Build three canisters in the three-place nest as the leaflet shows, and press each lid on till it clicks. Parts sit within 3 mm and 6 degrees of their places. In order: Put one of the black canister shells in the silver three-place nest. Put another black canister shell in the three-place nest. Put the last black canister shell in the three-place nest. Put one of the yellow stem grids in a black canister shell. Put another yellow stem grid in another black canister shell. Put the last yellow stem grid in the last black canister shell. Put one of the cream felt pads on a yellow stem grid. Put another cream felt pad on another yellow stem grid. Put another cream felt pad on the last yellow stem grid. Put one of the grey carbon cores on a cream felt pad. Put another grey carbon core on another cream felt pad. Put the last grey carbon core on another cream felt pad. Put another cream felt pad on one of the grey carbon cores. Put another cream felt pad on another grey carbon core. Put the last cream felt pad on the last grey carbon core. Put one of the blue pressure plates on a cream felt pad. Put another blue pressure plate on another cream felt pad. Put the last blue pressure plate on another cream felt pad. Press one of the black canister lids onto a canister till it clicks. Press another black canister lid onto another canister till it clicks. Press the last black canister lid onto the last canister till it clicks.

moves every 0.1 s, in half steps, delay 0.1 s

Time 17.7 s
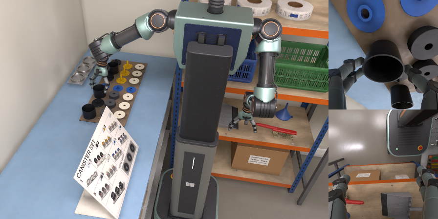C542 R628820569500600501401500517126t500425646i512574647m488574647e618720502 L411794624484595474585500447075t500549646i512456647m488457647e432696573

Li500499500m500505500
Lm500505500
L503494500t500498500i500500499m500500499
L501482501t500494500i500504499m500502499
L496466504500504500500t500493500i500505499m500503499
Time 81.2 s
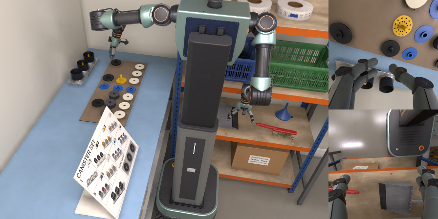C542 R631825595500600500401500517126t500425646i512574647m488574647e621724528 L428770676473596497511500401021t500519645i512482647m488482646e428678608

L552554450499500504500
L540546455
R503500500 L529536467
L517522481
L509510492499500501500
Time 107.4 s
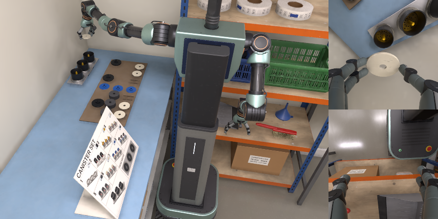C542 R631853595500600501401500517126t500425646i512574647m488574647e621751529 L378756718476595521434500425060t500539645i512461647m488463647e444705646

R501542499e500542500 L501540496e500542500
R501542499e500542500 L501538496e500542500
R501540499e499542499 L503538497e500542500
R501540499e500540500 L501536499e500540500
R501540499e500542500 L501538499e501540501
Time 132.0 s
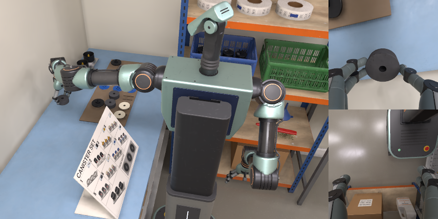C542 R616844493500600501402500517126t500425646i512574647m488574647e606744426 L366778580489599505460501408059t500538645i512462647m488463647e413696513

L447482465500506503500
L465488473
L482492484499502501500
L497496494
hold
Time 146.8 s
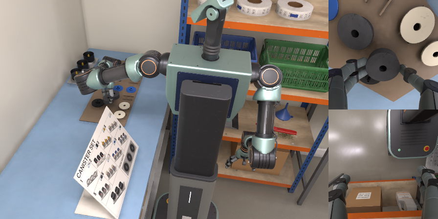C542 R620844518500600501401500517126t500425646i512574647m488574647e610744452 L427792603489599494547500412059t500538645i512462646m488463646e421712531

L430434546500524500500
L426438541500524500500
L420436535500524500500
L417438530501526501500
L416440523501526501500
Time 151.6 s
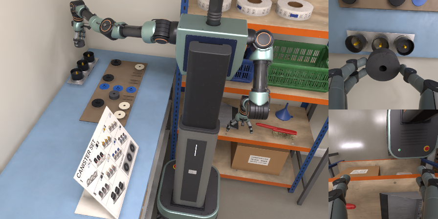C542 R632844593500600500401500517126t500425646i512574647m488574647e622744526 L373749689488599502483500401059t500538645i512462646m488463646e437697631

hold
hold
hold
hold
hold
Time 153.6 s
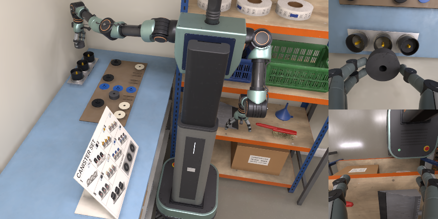C542 R631844595500600501401500517126t500425646i512574647m488574647e621744528 L373753691488599502483500401059t500538645i512462646m488463646e436698633

R501522499e499522501 L503518497e500522503
R501536499e499536501 L503534497e501536501
R500548500e499544504 L503546497e501544501
R500552500e499546504 L501550499e503546503
R501546499e499544501 L501544499e501544501
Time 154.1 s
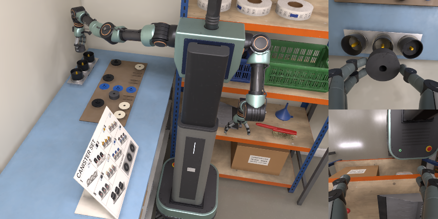C542 R631853596500600501401500517126t500425646i512574647m488574647e621751529 L373762691488599502483500401059t500538645i512462646m488463646e436705633

R503542497e500542500 L501540499e500542500
R503540497e499540499 L503534497e500540500
R501540499e499542499 L503536497e500540500
R501538499e499542499 L503536497e500540500
R500538497e499540499 L503536497e500540500
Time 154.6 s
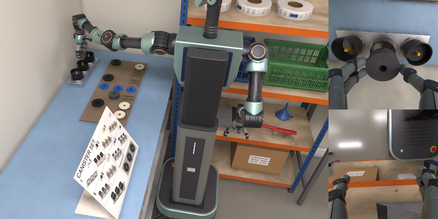C542 R631865596500600501401500517126t500425646i512574647m488574647e621762529 L373773691488599502483500401059t500538645i512462646m488463646e436716633

R500534497e499538496 L501530499e500538500
R500522500e500530494 L501518499e499530501
hold
L501496496
R501500499
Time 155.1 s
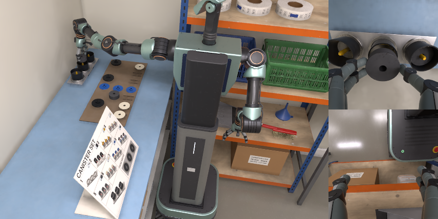C542 R631870595500600500401500517126t500425646i512574647m488574647e621770528 L372779691488599502483500401059t500538645i512462646m488463646e436724633

R501500499
hold
L501504499
L501514499
L501524501
L501530499
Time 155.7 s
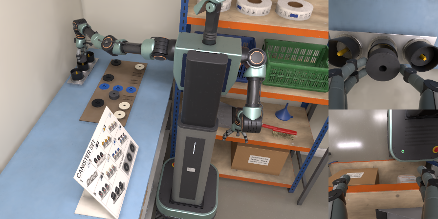C542 R631870595500600501401500517126t500425646i512574647m488574647e621770528 L372780691488599502483500401059t500538645i512462646m488463646e436725633

L503524500
L503518497
L501508499t500497500i500502500m500502500
Lt500501500i500501500m500501500
L501498499t500502500i500498500m500498500
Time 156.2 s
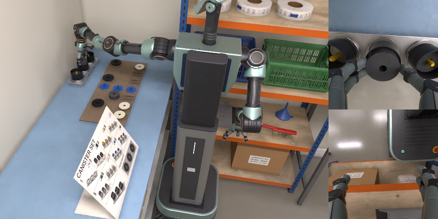C542 R631870595500600501401500517126t500425646i512574647m488574647e621770528 L372787691488599502483500401059t500538645i512462646m488463646e437726635

Lt500503500i500497500m500497500
Lt500503500i500495500m500495500
Lt500506500i500494500m500493500
hold
Lt500504500
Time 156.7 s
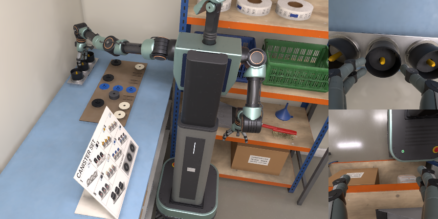C542 R631870595500600501401500517126t500425646i512574647m488574647e621770528 L372787691488599502483500401066t500542645i512459646m488459647e438726636

hold
hold
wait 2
L508486500500498500500t500501500i500499500
L517478503501496501500
L535480508501492504500
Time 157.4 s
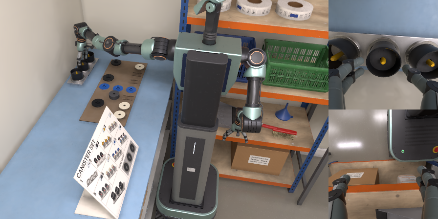C542 R631870595500600500401500517126t500425646i512574647m488574647e621770528 L373786691488599502484500401075t500546645i512455646m488455646e437726635

L555488514501488504500
L575494514500484506500
L590496513500480506500
L599500507500476506500
L602500502501474507500
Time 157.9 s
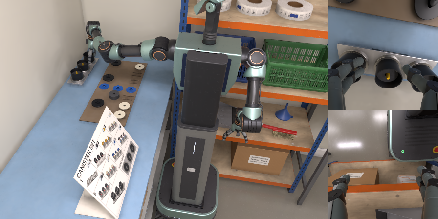C542 R631870595500600500401500517126t500425646i512574647m488574647e621770528 L390784695482598500498500400076t500547645i512454646m488455646e432727623

L603502495501474507500
L602504488500474506500
L601504478498474507500
L598504472498474507500
L594506465498474507500
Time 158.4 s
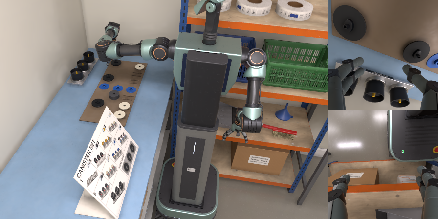C542 R631870595500600500401500517126t500425646i512574647m488574647e621770528 L417785692474596494522500402076t500547645i512454646m488455646e429723617

L591506459498474507500
L580504456497478506500
L567504457496480504500
L550502463497484503500
L537502470497488503500
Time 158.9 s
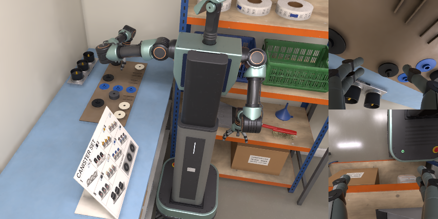C542 R631870595500600501401500517126t500425646i512574647m488574647e621770528 L438787682471595487541500409076t500547645i512454646m488455646e429726615

L520500481
L509500492500498500500
hold
hold
hold
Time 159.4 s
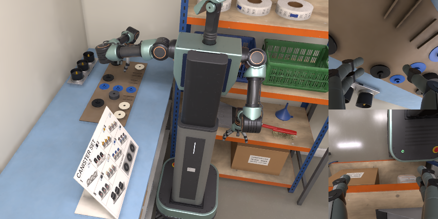C542 R631870595500600501401500517126t500425646i512574647m488574647e621770528 L442788679470594485545500410076t500547645i512454646m488455646e429725614

hold
hold
L500498500
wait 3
B498500500
B490500500
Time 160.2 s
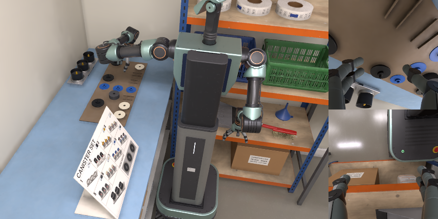C542 R631870595500600501401500517126t500425646i512574647m488574647e621770528 L441788679470594485545500411076t500547645i512454646m488455646e429726614

B477499500
B463498500
B452498500
B444498500
L500496494 B438498500
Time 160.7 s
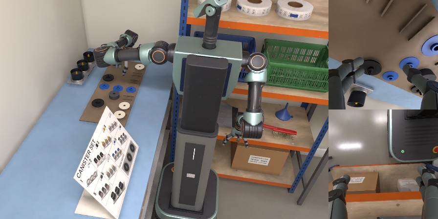C542 R629870582500600500401500517126t500425646i512574647m488574647e619770514 L440788666470594485545500410076t500547645i512454646m488455646e427725601

B436498500
B440498499
B443498499
B450498500
B460498500
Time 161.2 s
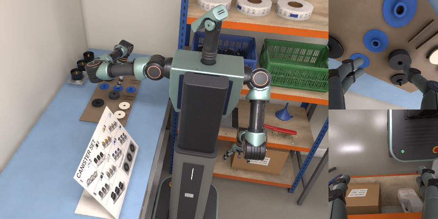C542 R625870549500600501401500517126t500425646i512574647m488574647e615770482 L436788633470594485544500410076t500547645i512454646m488455646e423726569

B474499500
B487500500
hold
hold
hold
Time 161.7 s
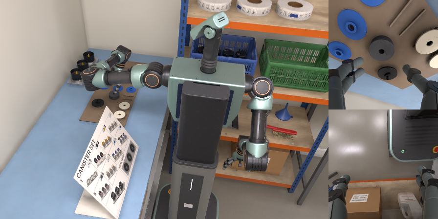C542 R623870537500600501401500517126t500425646i512574647m488574647e613770470 L434788620470594485544500410076t500547645i512454646m488455646e422726556

hold
hold
L501506496
L503518500
L504520501
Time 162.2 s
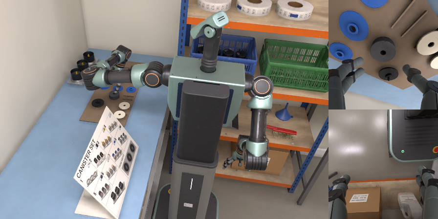C542 R623870537500600501401500517126t500425646i512574647m488574647e613770470 L434788621470594485544500410076t500547645i512454646m488455646e422727556

L503514500
hold
hold
L503498497
hold
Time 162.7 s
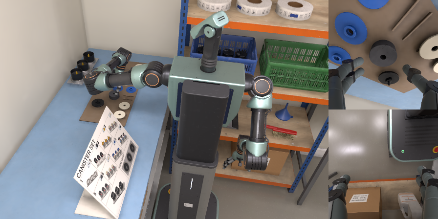C542 R623870537500600501401500517126t500425646i512574647m488574647e613770470 L434792621470594485544500410076t500547645i512454646m488455646e424733556

L501500499
L501510499
L501524499t500496500i500505500m500504500
L501532499t500495500m500505500
L501534499t500495500i500506500m500505500
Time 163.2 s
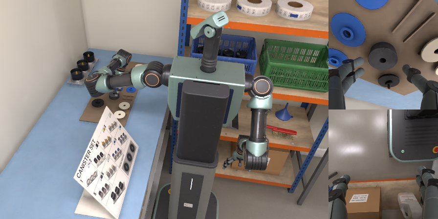C542 R623870537500600501401500517126t500425646i512574647m488574647e613770470 L434794621470594485544500410075t500547645i512455646m488455646e425736555

L501528499t500495500i500505500m500505500
L503516500t500495500i500505500m500505500
L503506500t500495500i500505500m500505500
Lt500495500i500505500m500505500
Lt500499500i500501500m500501500
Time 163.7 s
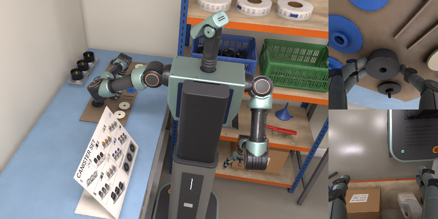C542 R623870537500600501401500517126t500425646i512574647m488574647e613770470 L434801621470594485544500410060t500539646i512462646m488463647e428743554

Lt500496500i500503500m500503500
hold
Lt500495500i500504500m500504500
L500496497
L497484500500502500500
L490470507500506500500
L473458518500516500500
L454450528500526500500
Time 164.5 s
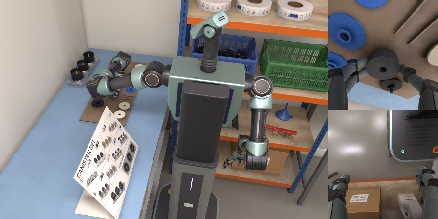C542 R623870537500600501401500517126t500425646i512574647m488574647e613770470 L433797622470594486541500409059t500539646i512462647m488463647e426740555

L440448536500534500500
L433446540500536500500
L427444543499538499500
L426446544496538496500
L427446546497540497500
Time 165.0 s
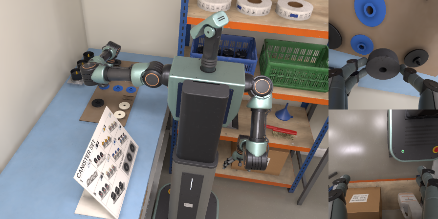C542 R623870537500600501401500517126t500425646i512574647m488574647e613770470 L415784633468594495511498401059t500539646i512462647m488463647e421720558

L430452543500540500500
L430450540504540501500
L434454539506538503500
L431450541504538504500
L433454543503538503500
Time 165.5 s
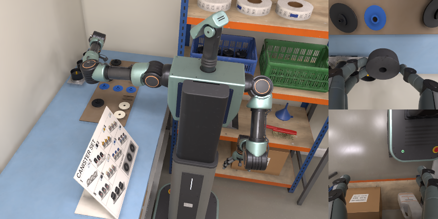C542 R623870537500600501401500517126t500425646i512574647m488574647e613770470 L396771644468595507476500403059t500539646i512462647m488463647e421719560

L433454543501538501500
L434456539501536501500
L441460534500534503500
L447462532501530504500
L454466528501526504500
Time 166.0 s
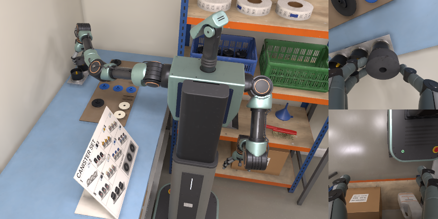C542 R623870537500600501401500517126t500425646i512574647m488574647e613770470 L378760655473595518446500416059t500539646i512462647m488463647e429727574

L460470525500524503500
L473478518500518503500
L487488510
hold
hold
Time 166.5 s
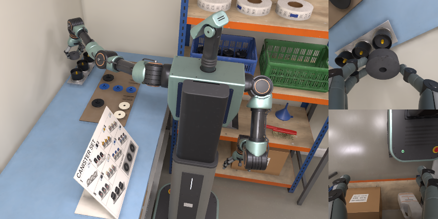C542 R623870537500600500401500517126t500425646i512574647m488574647e613770470 L371756660475594522433500425059t500539646i512463647m488463647e435719588

hold
L503496497500500500500
B501500500
B506500500
B516501500
B530501500
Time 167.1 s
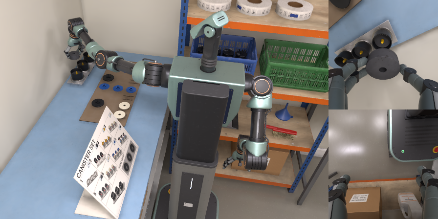C542 R623870538500600501401500517126t500425646i512574647m488574647e614770471 L371755660475594522433500425059t500539646i512463647m488463647e435719589

B543502500
B553502500
B560502500
R501500501 B564502501
B563502501
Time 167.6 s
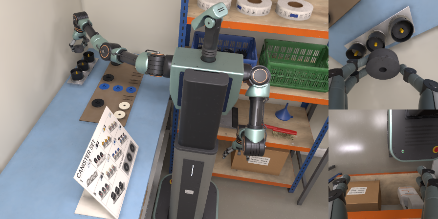C542 R626870561500600501401500517126t500425646i512574647m488574647e617770494 L374756684475594522433500425059t500539646i512463647m488463647e438719612

B559502500
B552502500
B545502500
B532501500
B520501500
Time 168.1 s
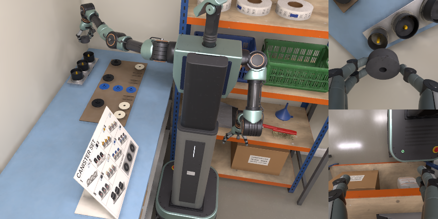C542 R630871591500600500401500517126t500425646i512574647m488574647e621770523 L377756714475594522434500425059t500539646i512463647m488463647e442719641

hold
hold
hold
hold
hold
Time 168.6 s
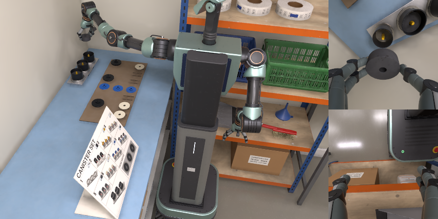C542 R631870595500600501401500517126t500425646i512574647m488574647e621770528 L378755717475594522434500425059t500539646i512463647m488463647e442719645

hold
hold
hold
hold
hold
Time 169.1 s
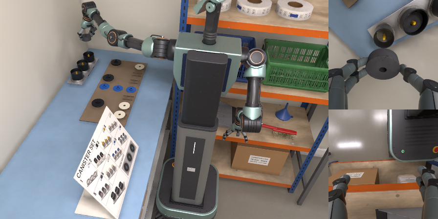C542 R631870596500600500401500517126t500425646i512574647m488574647e621770529 L378756718475594522434500425059t500539646i512463647m488463647e443719646

L503506497
L503516497
L503516497
L503510497
L503504497
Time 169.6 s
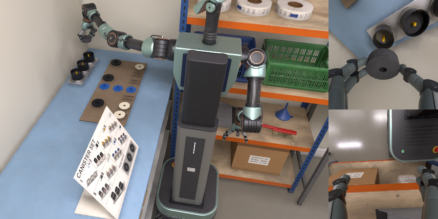C542 R631870596500600500401500517126t500425646i512574647m488574647e621770529 L378758718475594522434500425059t500539646i512463647m488463647e442721645

hold
hold
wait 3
L501494496
hold
hold
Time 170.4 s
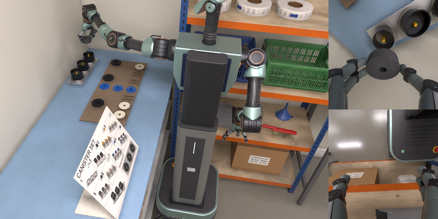C542 R631870596500600500401500517126t500425646i512574647m488574647e621770529 L378759718475594522434500425059t500539646i512463647m488463647e442721645

hold
R501504499 L503502497
R501516499e500516500 L503514497e500516500
R501532499e500534500 L503528497e500532500
R500544500e499544501 L503542497e500544500
R501552499e499546504 L501548499e499546499
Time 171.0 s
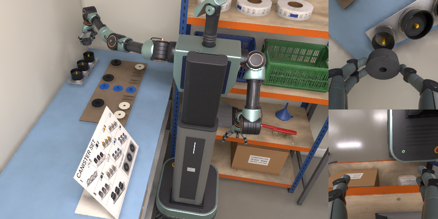C542 R631875596500600500401500517126t500425646i512574647m488574647e621773529 L378764718475594522434500425059t500539646i512463647m488463647e442725644

R501546499e499544501 L501544499e500542500
R500542497e500542500 L503540497e500542500
R500540497e499542499 L501536496e500540500
R500538497e499542499 L501534496e500540500
R501524499e500534494 L503522497e500532503
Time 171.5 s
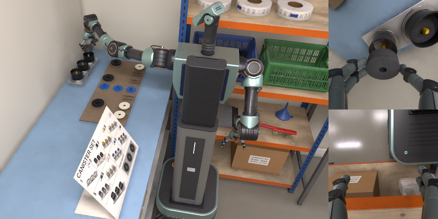C542 R631888596500600501401500517126t500425646i512574647m488574647e621785529 L378777718475594522434500425059t500539646i512463647m488463647e442737644

hold
hold
hold
hold
hold
L501508499
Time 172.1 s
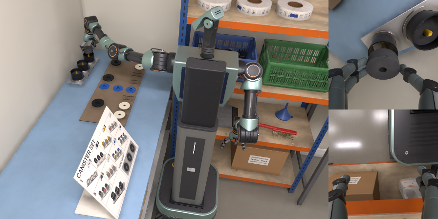C542 R631890596500600500401500517126t500425646i512574647m488574647e621789529 L378779718475594522434500425059t500539646i512463647m488463647e442741644

L500520500
L500528500
L501528499
L503522497
L501514496t500496499i500503500m500503500
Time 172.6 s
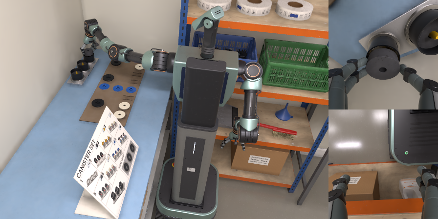C542 R631890596500600500401500517126t500425646i512574647m488574647e621789529 L378785718475594522434500425059t500539646i512463647m488463647e443743644

Lt500499500i500501500m500501500
Lt500501500i500499500m500499500
Lt500502500i500498500m500498500
L501500499t500503500i500496500m500496500
L501500499t500505500i500495500m500495500
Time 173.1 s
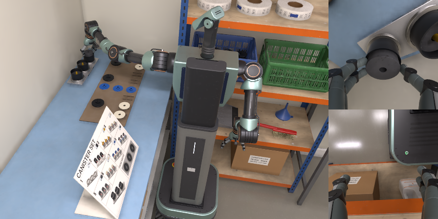C542 R631890596500600501401500517126t500425646i512574647m488574647e621789529 L378787718475594522434500425061t500540646i512462646m488462647e442743644

Lt500506500i500492500m500494500
Li500492500
hold
Li500499500
hold
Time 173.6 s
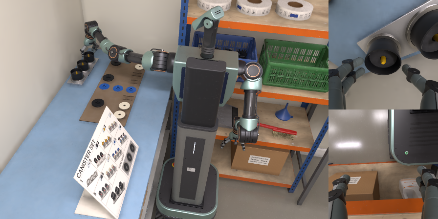C542 R631890596500600500401500517126t500425646i512574647m488574647e621789529 L378787718475594522434500425075t500546646i512453646m488455647e442743644

hold
L511486500500502500500t500501500m500499500
L523478503500504500500
L544478508500508500500
L569484511500514500500
L593490510500520500500
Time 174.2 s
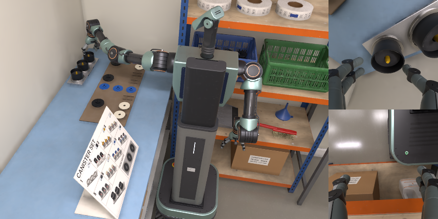C542 R631890596500600500401500517126t500425646i512574647m488574647e621789529 L381784719475594523432500427076t500547646i512453646m488455647e442745642

L605494507499522499500
L613496502500524497500
L617498498500526497500
L616502491499526499500
L615504486497526497500
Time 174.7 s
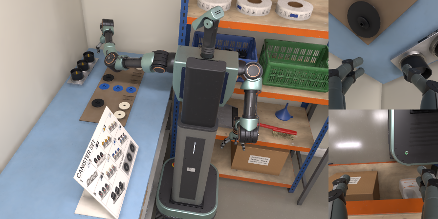C542 R631890596500600500401500517126t500425646i512574647m488574647e621789529 L410783722480594527418499442076t500547646i512454646m488455647e437751631

L611504479499524496500
L611504474500524497500
L611506468500526497500
L610508464499526499500
L604510461499524499500
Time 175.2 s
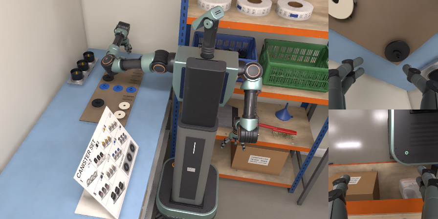C542 R631890596500600500401500517126t500425646i512574647m488574647e621789529 L440785716487595530407499463076t500547646i512454646m488455647e433750623

L601514455499524499500
L590518452499522499500
L574520456500518497500
L554524467500512497500
L536524477499508499500
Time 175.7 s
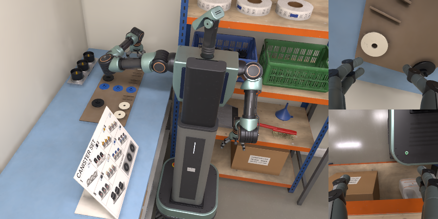C542 R631890596500600500401500517126t500425646i512574647m488574647e621789529 L462789706493595531402499480076t500547646i512454646m488455647e430745618

L517514489499504499500
L504502496
hold
L501498499
hold
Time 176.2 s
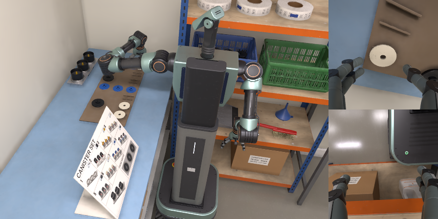C542 R631890596500600501401500517126t500425646i512574647m488574647e621789529 L469794702495595531401500485076t500547646i512454646m488455647e430746617

hold
hold
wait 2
L500498500
hold
hold
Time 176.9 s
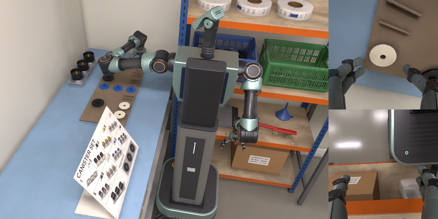C542 R631890596500600501401500517126t500425646i512574647m488574647e621789529 L468794703495595531401500485076t500547646i512454646m488455647e430747617

hold
L501510499
L503524500t500496500i500505500m500504500
L501532499m500505500
L501532499i500505500
L501526499t500496499i500505500m500505499
